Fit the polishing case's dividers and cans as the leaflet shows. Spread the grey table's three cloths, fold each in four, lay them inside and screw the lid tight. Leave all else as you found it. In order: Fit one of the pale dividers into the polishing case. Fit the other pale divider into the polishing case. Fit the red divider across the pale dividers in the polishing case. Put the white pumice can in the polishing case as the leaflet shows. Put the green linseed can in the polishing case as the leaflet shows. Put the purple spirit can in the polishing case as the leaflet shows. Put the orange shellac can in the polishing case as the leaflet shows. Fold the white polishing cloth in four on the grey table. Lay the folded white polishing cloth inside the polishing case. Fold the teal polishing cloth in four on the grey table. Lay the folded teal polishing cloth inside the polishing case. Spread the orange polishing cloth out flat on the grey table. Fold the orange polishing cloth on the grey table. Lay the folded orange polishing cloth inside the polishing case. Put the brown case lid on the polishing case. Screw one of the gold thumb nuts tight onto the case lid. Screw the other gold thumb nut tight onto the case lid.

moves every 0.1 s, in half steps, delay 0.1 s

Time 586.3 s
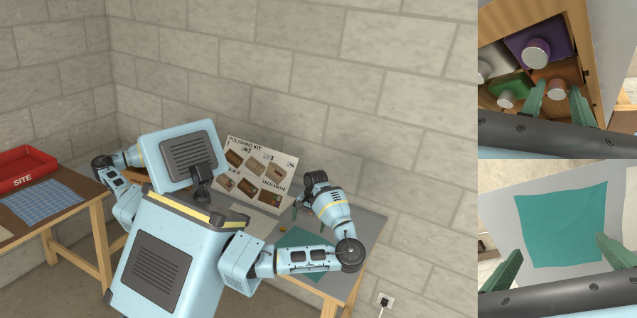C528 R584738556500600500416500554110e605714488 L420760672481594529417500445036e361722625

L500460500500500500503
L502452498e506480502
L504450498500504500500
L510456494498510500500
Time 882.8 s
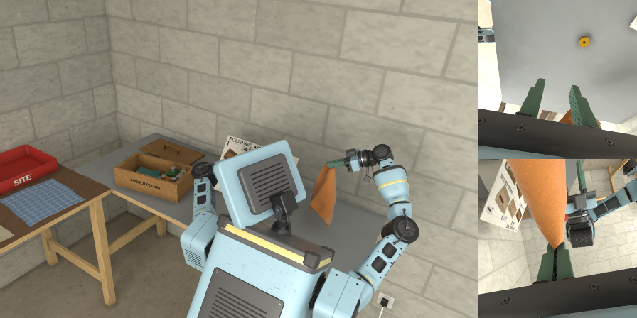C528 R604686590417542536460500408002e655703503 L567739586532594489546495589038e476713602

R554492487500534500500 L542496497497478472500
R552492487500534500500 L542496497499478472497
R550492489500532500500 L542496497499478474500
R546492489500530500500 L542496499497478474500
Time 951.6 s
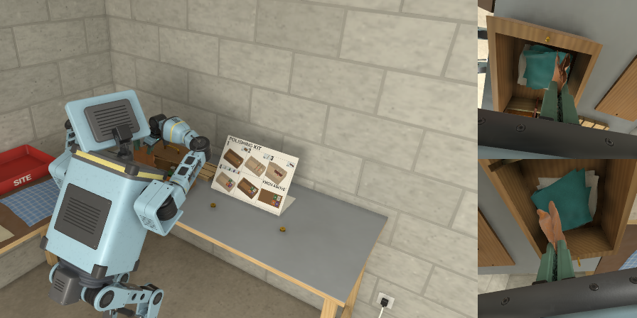C528 R395743705468593519461505408003e469703641 L381741710507600503538495592004e304712708

R507516520e496508504 L505516520502500502500
R504512510e498502502 L504512510
R502506504e500500500 L502506504
hold
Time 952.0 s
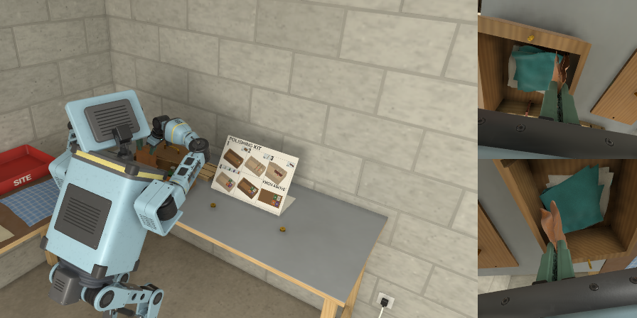C528 R396746707467593519461505408003e468704642 L382744713506600504539494592004e305713709

L500502500
hold
hold
hold
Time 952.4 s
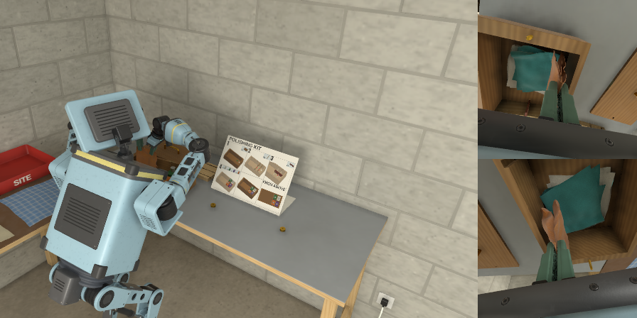C528 R396746708468593519461505408003e468704642 L382744713506600504539494592004e305713709

hold
hold
hold
hold
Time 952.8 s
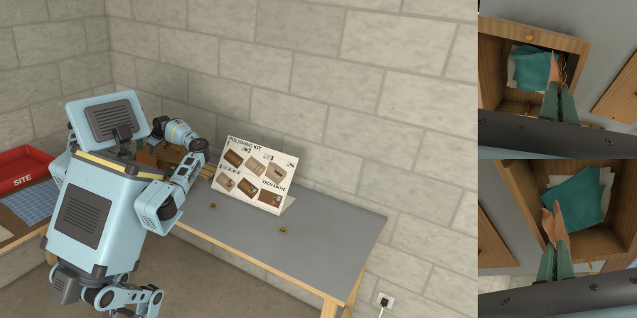C528 R396746708468593519461505408003e468704642 L382744713506600504539494592004e305713709

hold
hold
hold
hold
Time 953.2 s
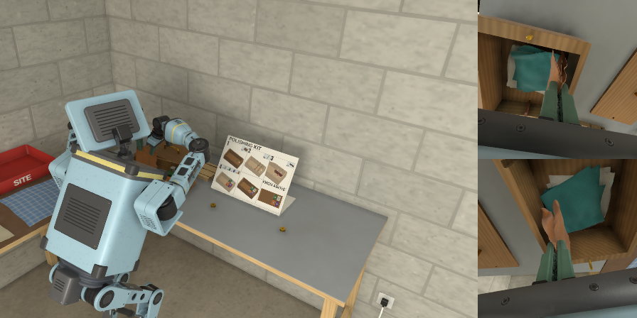C528 R396746708468593519461505408003e468704642 L382744713506600504539494592004e305713709

hold
hold
R500504498502500500500 L500502498
R498506494504500500500 L498506494504500498500
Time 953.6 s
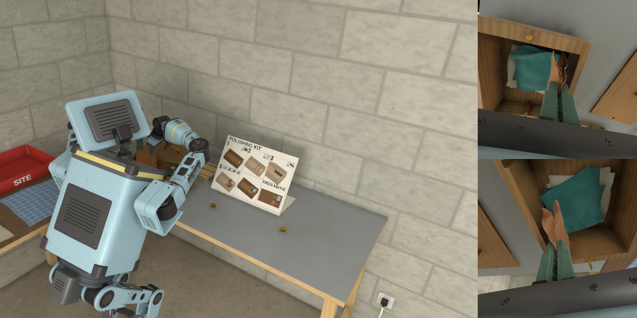C528 R396747707468593520461506408003e468704642 L382744713506600504538494592004e305713709

R496510490508500498500 L496510488508500496500
R494512484510498494500 L494512484510500496500
R495516480512498494500 L495516480512498494500
R495518478512500494500 L493520476512498494500
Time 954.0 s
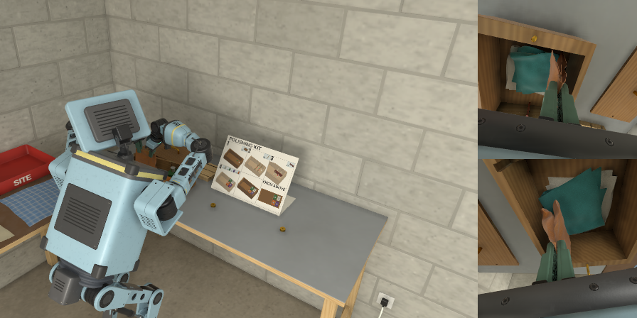C528 R395749704470592526462514408003e471703640 L381747709509599511538486591004e302714708

R493520476510500496500 L493520474512500494500e480498491
R491520474510500496500 L493518474510500496500e482498494
R491518474508500496500 L491516474506500498500
R491516474 L491518474504500498500
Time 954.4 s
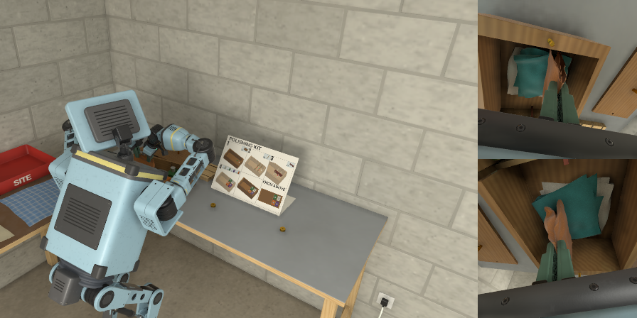C528 R393754698473590533462522410003e474701639 L379752703512597519537478590004e298715707

R491520472e502492496 L491520472
R491520472 L491520472
R491520474498500500500 L491522474498500500500
R491524476496500500500 L491524476494500500500
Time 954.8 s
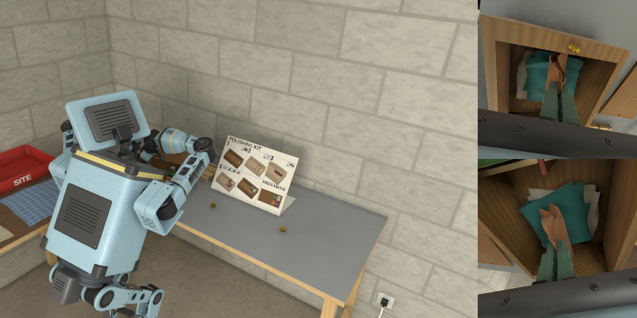C528 R391759692473591532462521410003e474701638 L376756697513597519537478590004e296716706

R491526476492500500500 L491526478492500500500
R491526476490500500500 L491528478490500500500
R491526478490500500500 L493530478490502502500
R491528478490500500500 L493530480490502500500
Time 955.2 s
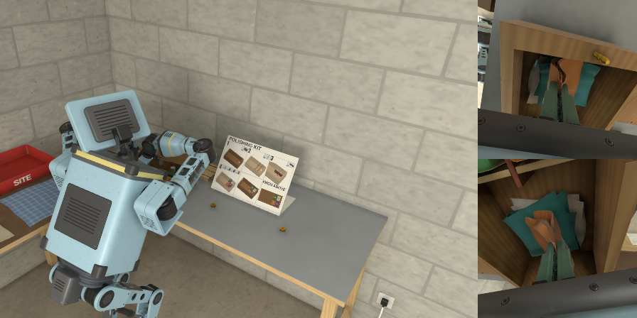C528 R389764687474593527462516409003e474703639 L375762692513598512538484591004e294720706

R493528480488500500500 L492530482488500500500
R494526484488500500500 L492528484488500500500
R496522486490502498500 L494526486490500498500
R496518488490502498500 L496522490492500498500
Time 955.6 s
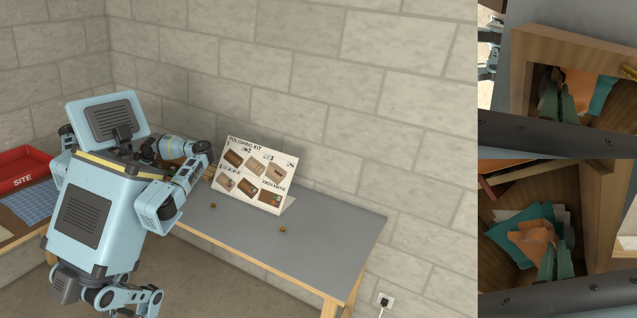C528 R388769683474595519462508408003e472706641 L373768689513599504538491592004e291723705

R496514492492500500500 L496514492492500500500
R498510496 L498508496
L500506498498500500500
L500502500
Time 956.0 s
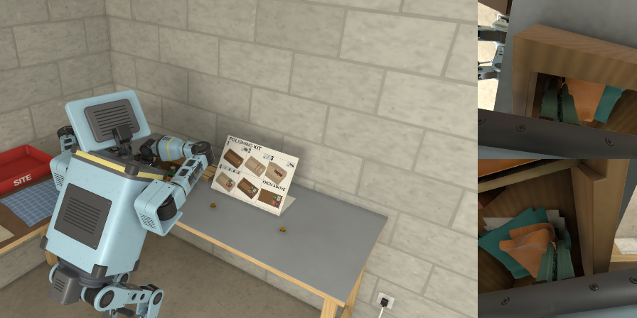C528 R387771682475595516462505408003e472708642 L373770687514599500538495592004e290725705

hold
hold
R500500500 L500500500
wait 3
R500500500500500500510 L500500500500500500510
R500500500500500500505 L500500500500500500504
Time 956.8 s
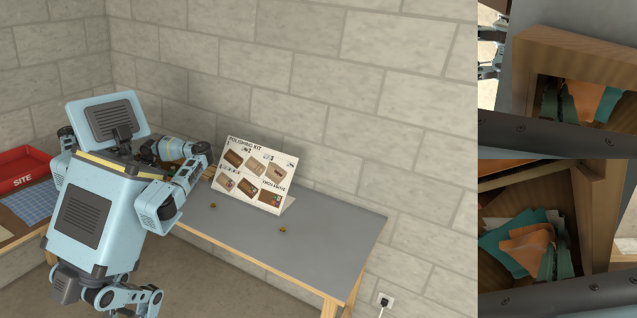C528 R387771682475595516462505408010e472708642 L373770688514599500538495592006e290725704

L500500500500500500506
R500498500 L500498500
R500496498498500500508 L500496500500500500503
R498490498e496488498 L500490498
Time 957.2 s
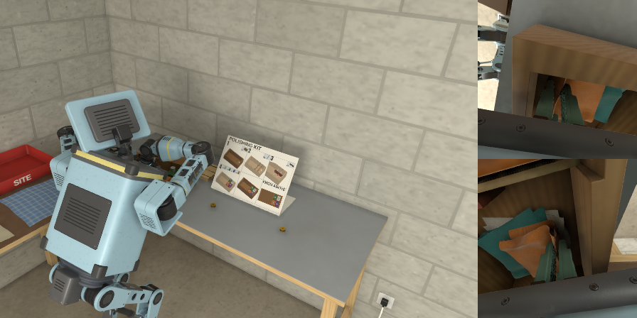C528 R387771682475595515462505408009e472708642 L373770688514599500538495592015e290725704

R498482496 L498482496
R498472494 L498472494
R498462494500500498500 L498462494498500498500e498480498
R500456496498500496500e496482496 L498456496e494476494
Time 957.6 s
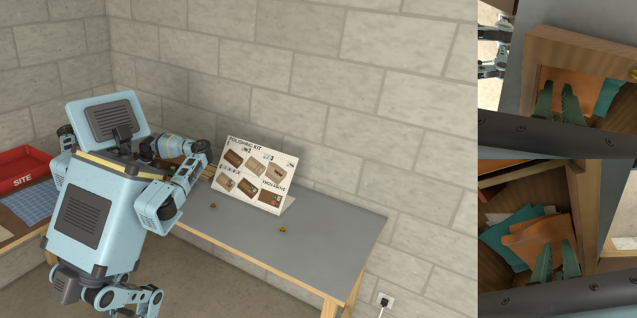C528 R387765681475596515461505408014e471703641 L372764686514599500538495592015e290722704

R500450498496500498506e494478494 L498452502496500498506
R508446504494500496500 L498450510
R516438512494500496511 L500444518496500500511
R522438515494500496500 L499442526496500500500
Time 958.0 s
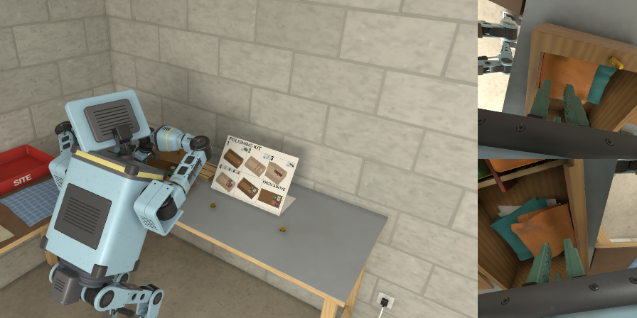C528 R389753682478597512462502408028e470699639 L372753689515599497538497592028e290718703

R526440519494500496504 L499442532496500502505
R524448517496500496500 L499450530
R518460514496500498500e494482494 L501462524498502502500
R510476508 L500478516
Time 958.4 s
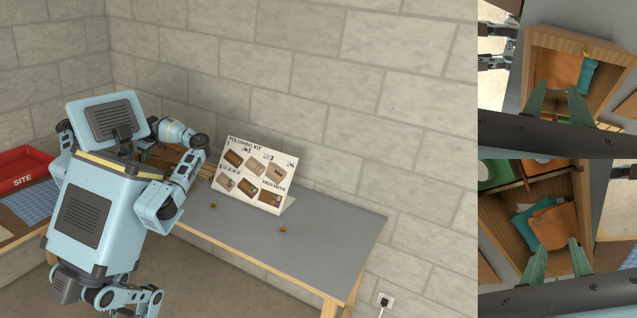C528 R394741685480598508462500408032e469695638 L372742695514599495538499592033e292714704

R506490504 L500490508
R502496502
hold
hold
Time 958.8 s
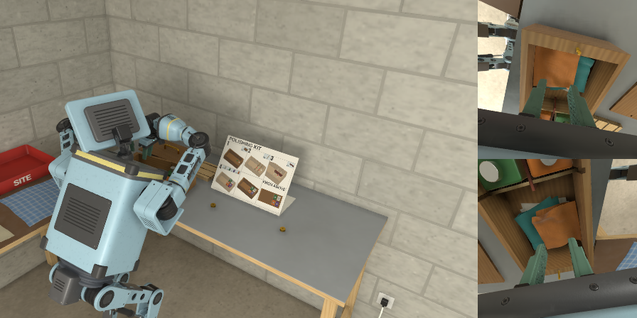C528 R394740686480598508462499408032e469694638 L372740696514599495539500592033e293714704

hold
R512500496500500498500 L504500510502500500500
R528500493500502496503 L509502526504500500500
R550500487498502496500 L519502547508502502500
R569500482496502496505 L524502565512504502500e522494509
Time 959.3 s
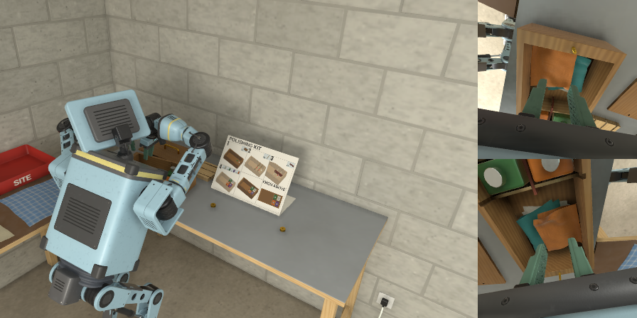C528 R398740685482598508461500408036e473694636 L373740700514599497539497592033e295714705

R587498478496502494500e559498464 L532504581516504500500e530492509
R597498473496502492500e565496454 L536502591518504500500
R601496471496502494500e565502452 L535502595520506503500
R603498473496502494504e563506450 L535506597520506503500
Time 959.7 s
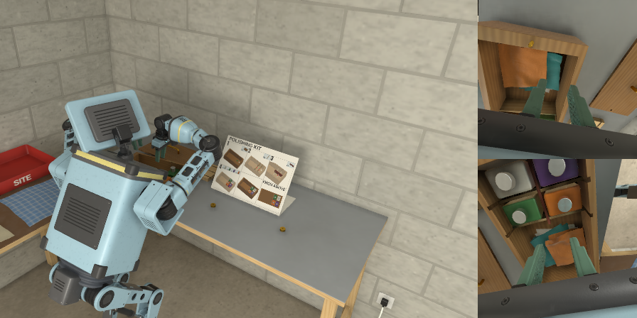C528 R418739680487599506460500409037e487694626 L381741718513599508542487590033e303713708

R603498473496502492500e557506448 L537510595518506500500
R601500473496502492500e551506447 L537516593518504498500
R597504471496504492500 L534524591516504496500
R593510468496504492500 L534530589512504496500
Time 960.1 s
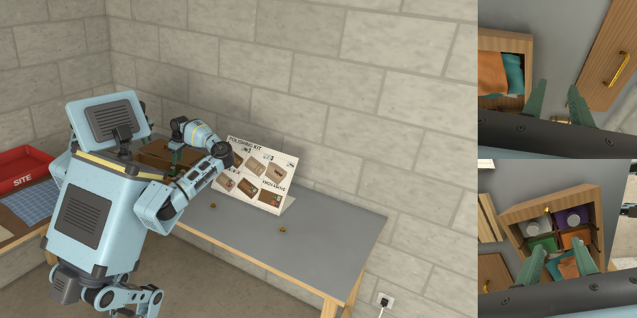C528 R443739673492600503458500409041e499696614 L390744741513597522546475585033e311714710

R585524464496504494500 L534540587510504496500
R577536460498504496503e546526443 L536544585510504494500
R569548456498504496500e542526441 L534546585510504494500
R563556452498504496500e540530439 L532544585510504494500
